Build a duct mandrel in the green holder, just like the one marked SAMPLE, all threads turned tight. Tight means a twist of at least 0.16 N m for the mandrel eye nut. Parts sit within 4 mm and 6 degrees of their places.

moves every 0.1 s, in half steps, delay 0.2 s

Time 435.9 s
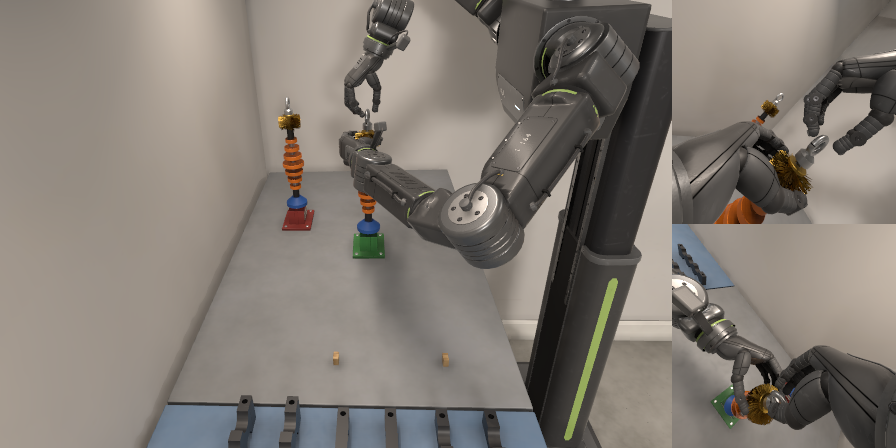C529 R514573507521598504403521486017t512523604i518553605m503553605r490554602l477554592e550493575 L513589509548509587587500452049t512492604i518430605m503430605r490430602l476433592e546582393

R514496508497340499500e486588553
R512498509497340499500e475588534
R511498512497340499500e467582514
R509500513496340497500e458574494 Lt502478497i499512499m501506500r500504499
R506502515496338497500e453554473
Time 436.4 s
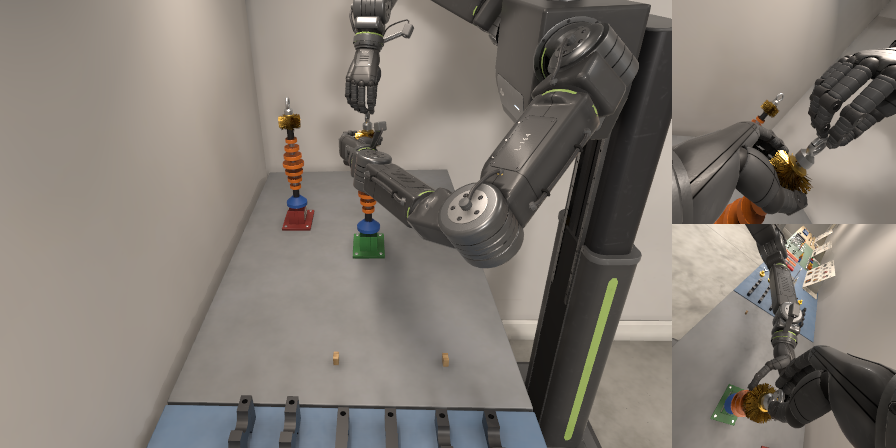C529 R516571509504597522478522405017t512524604i518554605m503555605r490554602l477556591e549508587 L513589509548509587587500452049t512492604i518430605m503430605r490430602l476433592e546582393

R503512514496338497500m500499500e454514450
R500522512498342496500e460474431
R500528509498366496500e469456426
R498528505501398497500e476460436
R500522504501438497500e485474456
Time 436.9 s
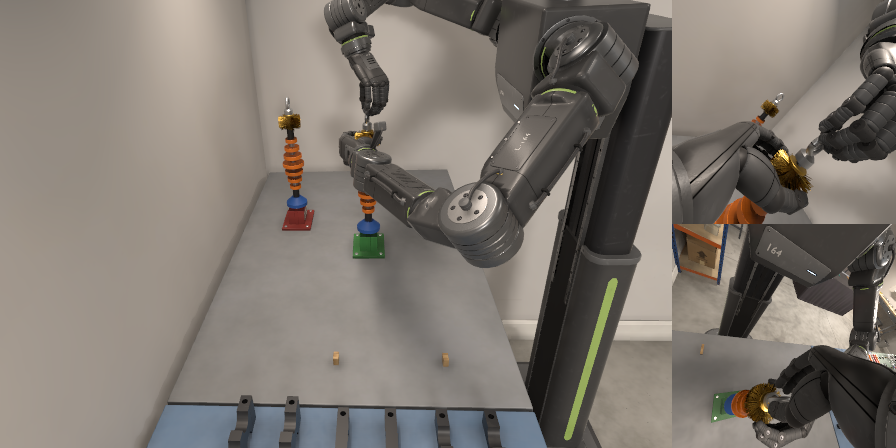C529 R515573512483598513575521437017t512524604i518554605m503554605r490554602l477556591e542515582 L513589509548509587587500452049t514492604i517430605m504430605r490431602l476433592e547582393

R502512504500468500500
Lt500478497
hold
hold
hold
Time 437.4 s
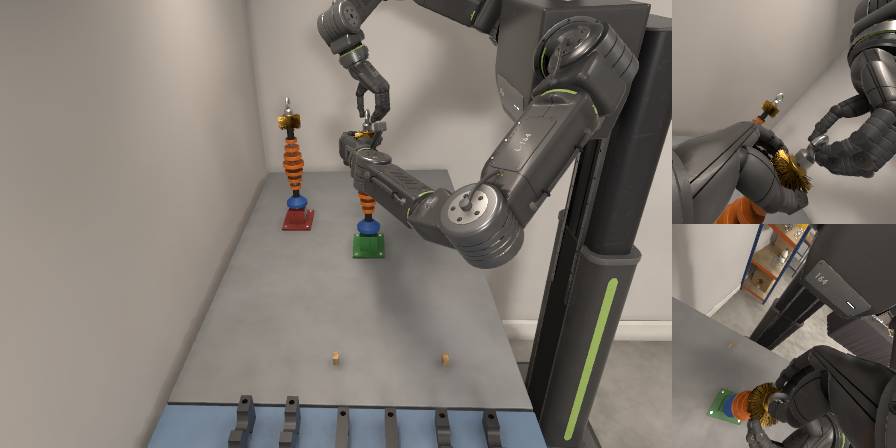C529 R515577512481598506592520468017t512524604i518554605m503554605r490554602l477556591e539510574 L513589509548509587587500452049t513492605i517430605m504430605r490431602l476433592e547582393

R504500498503522501500t500502500i500499500m500498500r500498500l500497500
R504500495503550501500t500504500i500497500m500495500r500495500l500495500
R507500492503590501500e524480523
R508498489500622500500t500504500i500496500m500495500r500495500l500495500e533486539
R507498487500644500500t501500500i500496500m500495500r499500500l500495500e540480544 Lt499478497
